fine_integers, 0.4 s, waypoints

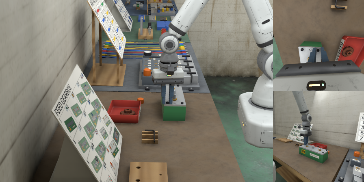R 451 39 79, 0 0 -100, 98 22 0, 16. Base. Camera 408 1660 672, 9 -94 -33, -99 -10 1
45130,3913,7927,-19648,-24492,37,1557,0,0,0

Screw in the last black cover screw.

45093,3866,7989,-6024,-30892,-11,1557,20,-4,4
